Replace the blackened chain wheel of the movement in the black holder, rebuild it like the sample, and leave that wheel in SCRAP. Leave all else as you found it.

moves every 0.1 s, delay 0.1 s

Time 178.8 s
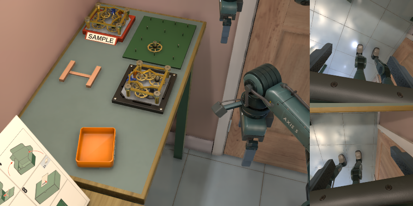C547 R560709527500600500509500600110e629680545 L559702406500600500509500600110e604659346

hold
B503501500
B509504501
B519508502
B529512502
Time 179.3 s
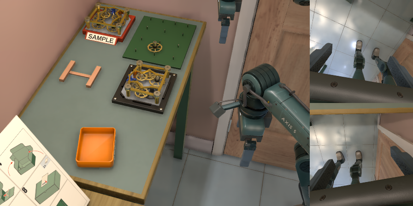C547 R557709526499600500509500600110e625680544 L555702404499600500508500600110e600659345

B538516503
B545520504
B551522504
B556524505
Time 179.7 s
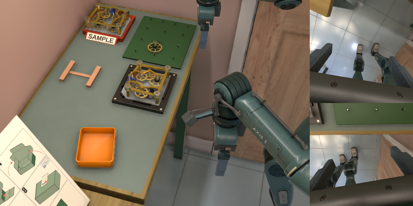C547 R536709518499600500508500600110e605680537 L536702396499600500507500600110e582659338

B560526505
B562527505
B563527505
B562526505
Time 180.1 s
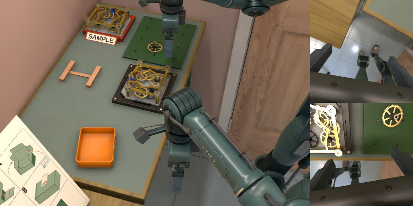C547 R511709508500600500506500600110e583680529 L513702386500600500506500600110e563659330

B559525505
B555524505
B550522504
B544519504
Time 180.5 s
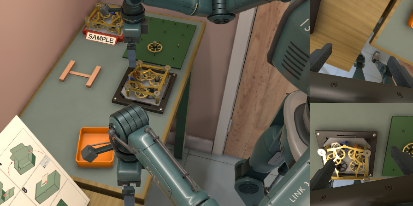C547 R481709496500600500505500600110e550680517 L485703374500600500504500600110e533659317

B536515503
B528511502
B519508501
B509504501
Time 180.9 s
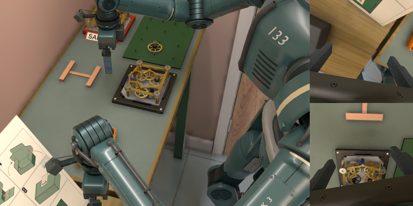C547 R468709490500600500504500600110e536680512 L472703369500600500504500600110e520659312

hold
hold
hold
hold
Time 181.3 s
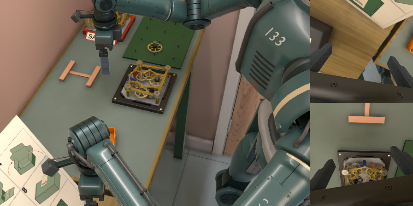C547 R468709490500600500504500600110e535680512 L472702368500600500504500600110e520659311

hold
hold
hold
Re500494507
Re499485517
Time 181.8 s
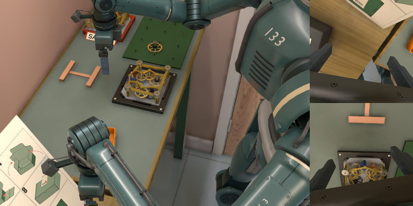C547 R468709490500600500504500600110e535679513 L472702368500600500504500600110e520659311

R501500500e498479523
R501501500e498478522
Re497477520
R501500500e496475518
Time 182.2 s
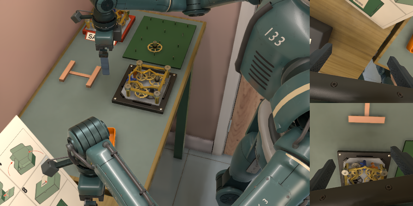C547 R467709490499600500504500600110e535670522 L472702368500600500504500600110e520659311

R501500500499500499500e496475516
R501500500e496475514
R501501500e495475512
Re496475511
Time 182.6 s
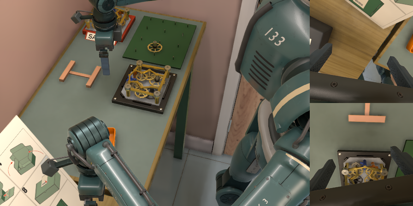C547 R467709490500600500504500600110e533659528 L472702368500600500504500600110e520659311

Re495475509
R501500500e495476507
R501500500500500499500e495477505
Re497485503
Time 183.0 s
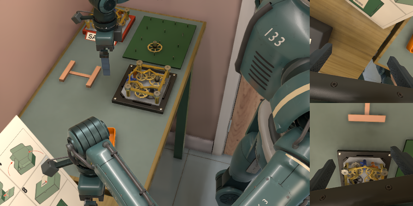C547 R468709490499600500503500600110e531649531 L472702368500600500504500600110e520659311

R500500500
hold
hold
R511499493500516500460
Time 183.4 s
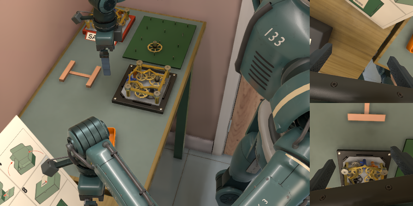C547 R468709490500600500503500600110e531647532 L472702368500600500504500600110e520659311

R524497484501533500460
R536497477501539500460
R543497472501539500460
R545499470501539500460e508505504
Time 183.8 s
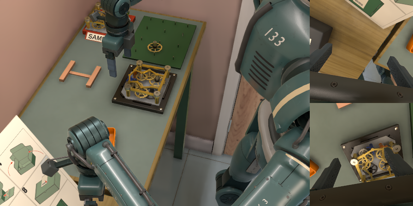C547 R481708480499600500553500585078e535649534 L472702368500600500504500600110e520659311

R545501470501539500460e505506501
R544506472501540499460e503510498
R539510474500540499468
R528514481500539500500
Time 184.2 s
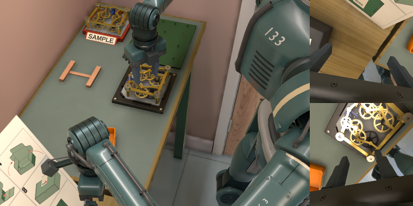C547 R499710467500600500591500542042e537654533 L472702368500600500504500600110e520659311

R516516490501537500500
R507511496500524500500
hold
R500500500500501500500
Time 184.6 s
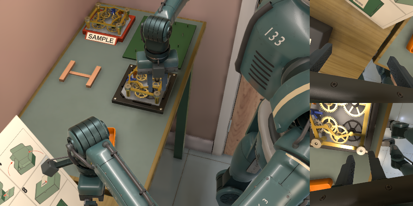C547 R504714464499600500600501507028e538658532 L472702368500600500504500600110e520659311

hold
R500502500
R500509502
R500516504
R500515503
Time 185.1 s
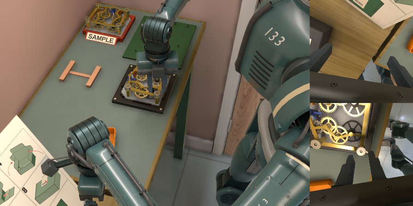C547 R504717465500600500600500508028e539659532 L472702368500600500504500600110e520659311

R500510501
R500506500
R500503500500500500472
R500501500
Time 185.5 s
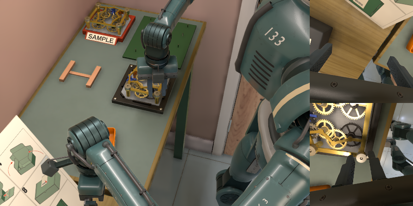C547 R504721466500600500600500508028e539660532 L472702368500600500504500600110e520659311

hold
hold
R500500500500496500500
R500500500499475500500
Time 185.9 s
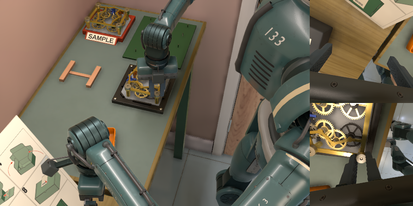C547 R504721466500600500600500508018e539660532 L472702368500600500504500600110e520659311

R500500500499453500500e495491502
R500500500499442499500
R500500500499440499500
R500500500499440499500
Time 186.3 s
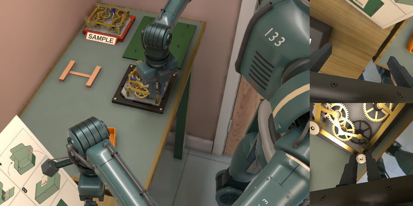C547 R504721466500600500572500569017e537656533 L472702368500600500504500600110e520659311

R500500500498440500500e495489501
R500500500498440499500
R500500500498440499500
R500500500498440500500
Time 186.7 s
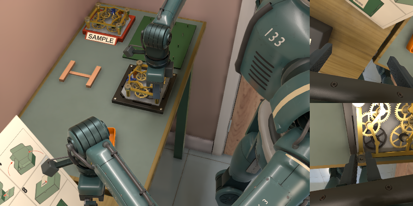C547 R504721466500600500502500600017e536653533 L472702368500600500504500600110e520659311

R500500500498439500500e496490500
R501500500498440500500
R501500500498440499500
R501500500499440499500
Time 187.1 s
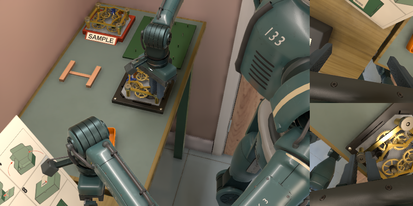C547 R504721466499600500424500565017e534650533 L472702368500600500504500600110e520658311

R501500500499440499500e494491499
R501500500498440499500
R501501500498439499500
R501501500499440499500e495491499
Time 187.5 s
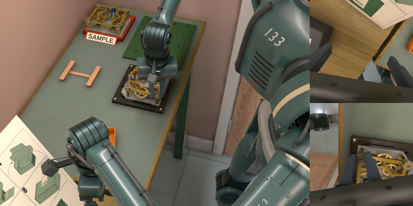C547 R503721466500600500405500470017e532646533 L472703368500600500504500600110e520659311

R501501500499440499500
R501501500498440499500
R501501500498440499500
R501501500498440499500e495491498
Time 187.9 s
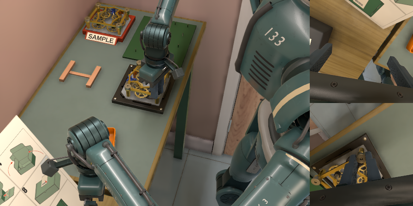C547 R503721466500600500463500407017e530642532 L472702368500600500504500600110e520659311

R501501500498444500500
R501501500499464500500
hold
hold
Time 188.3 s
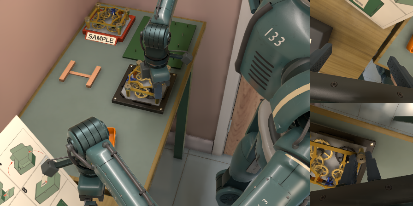C547 R503721466500600501527501404017e529640532 L472702368500600500504500600110e520659311

hold
R501501500500500499511
hold
hold
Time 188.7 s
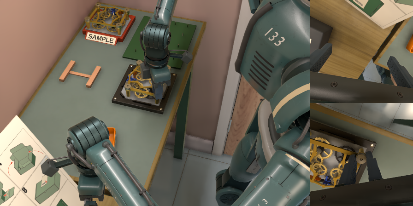C547 R504721466501600501528500404028e528640532 L472702368500600500504500600110e520659311

hold
R500499500500513501500
R500499500501536501500
R500500500501552500500
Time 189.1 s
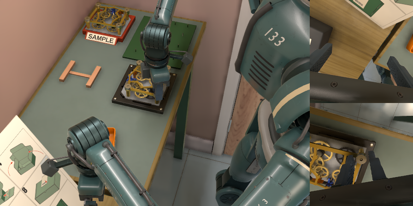C547 R504721466500600500504500400028e529641532 L472702368500600500504500600110e520659311

R500500500501557500500
R500500501501557500500e504506501
R500500500501557500500
R499500500502558500500
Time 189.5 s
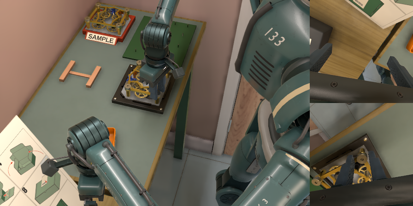C547 R504721466500600499428500431028e531644533 L472702368500600500504500600110e520659311

R500501500502558500500
R500500499502557501500
R500500500501557500500e504505502
R500500500501558500500
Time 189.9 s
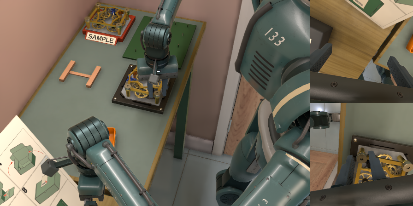C547 R504721466500600500400500509028e533647533 L472702368500600500504500600110e520659311

R499500500501558500500
R500500500501558500500
R500500501502558500500
R500500500502557500500
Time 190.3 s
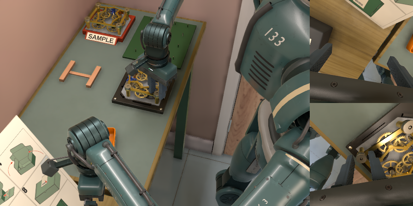C547 R504721466500600500442500582028e535651533 L472702368500600500504500600110e520659311

R500500499501557500500e502505499
R500500500501558501500
R500500500502558501500
R500500500501558500500
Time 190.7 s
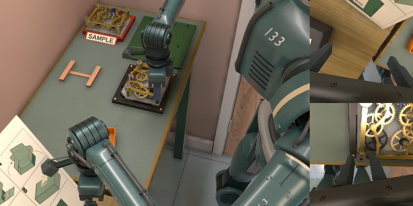C547 R504721466499600500524500597028e536654533 L472702368500600500504500600110e520659311

R500500500501557500500
R500500500501557500500
R500500499501558500500e503507499
R500500500501545500471
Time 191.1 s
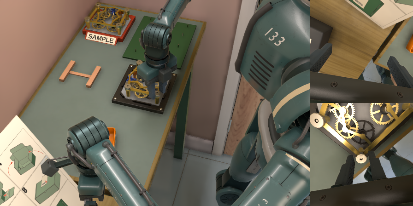C547 R504721466500600500589500546028e538658533 L472702368500600500504500600110e520659311

R500500500501522500500
hold
hold
R500500500499486500500
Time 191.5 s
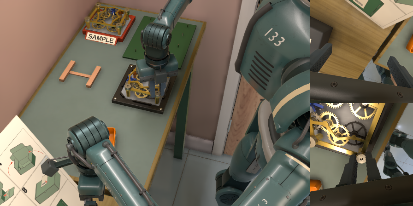C547 R504721466500600500596500527017e539659532 L472702368500600500504500600110e520659311

R500500500499463500500
R500500500499446500500
R500500500499441500500e495489502
R500500500498440500500
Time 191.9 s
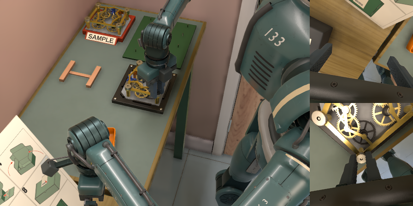C547 R504721466500600501557500582017e537656533 L472702368500600500504500600110e520659311

R500500500498440499500
R500500500498440499500
R501501500498440500500e495490500
R501501500498440500500
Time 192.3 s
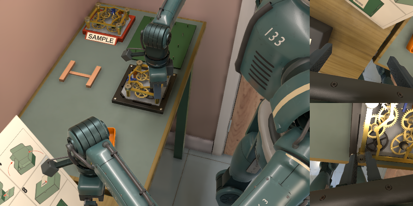C547 R504721466500600500472500596017e535652533 L472702368500600500504500600110e520659311

R501501500498440500500
R501501500499439499500
R501501500499439499500e495491500
R501501500498440499500
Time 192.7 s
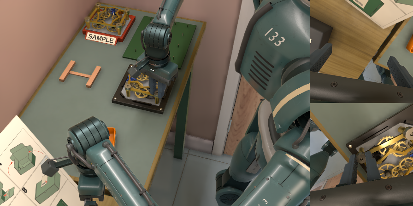C547 R504721466499600500407499538017e533648533 L472702368500600500504500600110e520659311

R501501500498440499500
R501501500499440499500
R501501500499440499500e494491498
R501501500499440499500
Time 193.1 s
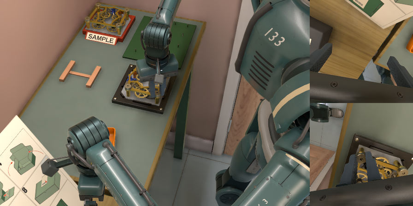C547 R504721466500600500412500452017e531645533 L472702368500600500504500600110e520659311

R501501500498440499500
R501501500498439499500
R501501500498439499500e495491498
R501501500499440499500
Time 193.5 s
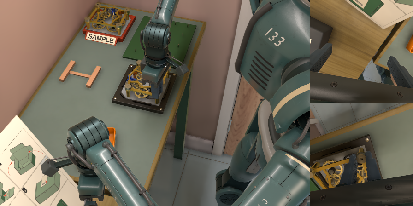C547 R503721466500600500483500401017e530641532 L472702368500600500504500600110e520659311

R501501500498440500500
R501501500498453500500
R501501500499477499500
hold
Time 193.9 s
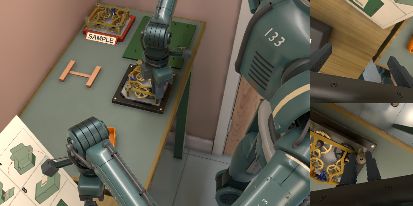C547 R503721466500600501546501411017e528639532 L472702368500600500504500600110e520659311

hold
R501501500500500500511
hold
hold
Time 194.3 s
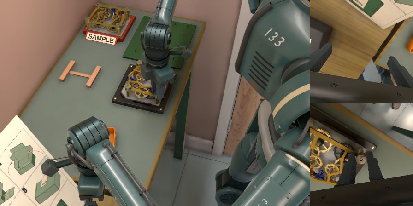C547 R504721466500600501547501412028e528640532 L472702368500600500504500600110e520659311

hold
R500499500500504500500
R500500500500524500500
R500500500501545500500e502504501
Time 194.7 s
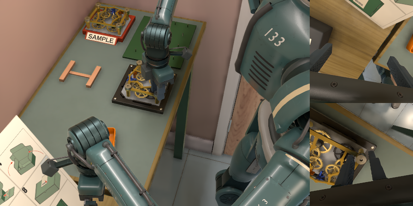C547 R504721466500600500533500406028e529640532 L472702368500600500504500600110e520659311

R499500500501556500500
R499500500501558500500
R500500500502558500500
R500500500502557500500
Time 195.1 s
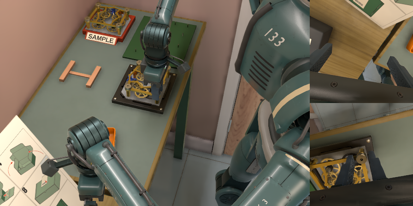C547 R504721466500600500452500412028e531643533 L472702368500600500504500600110e520659311

R500500499501557500500
R500500500501558500500e503505500
R500500500502558500500
R499500500502558501500
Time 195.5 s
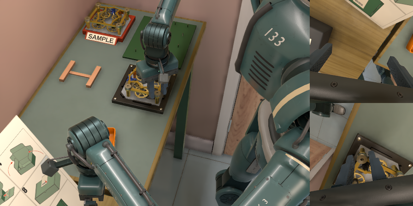C547 R504721466500600500402500479028e532646533 L472702368500600500504500600110e520659311

R500500500502558501500
R500500500501557500500
R500500500501557500500
R500500501501558500500e504505501
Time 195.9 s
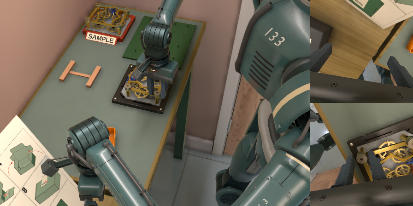C547 R504721466500600500420500560028e534650533 L472702368500600500504500600110e520659311

R500500500501558500500
R500500500501557500500
R500500500502557500500
R500500500502558500500
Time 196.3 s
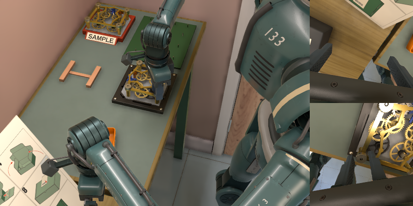C547 R504721466500600500493500600028e536653533 L472702368500600500504500600110e520659311

R500500500501558501500e504506500
R500500500501557501500
R500500500501557500500
R500500500501554500471
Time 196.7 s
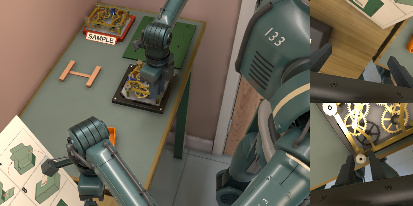C547 R504721466500600500570500571028e538656533 L472702368500600500504500600110e520659311

R499500500501534500500
R500500500500512500500
R500500499500502500500
hold
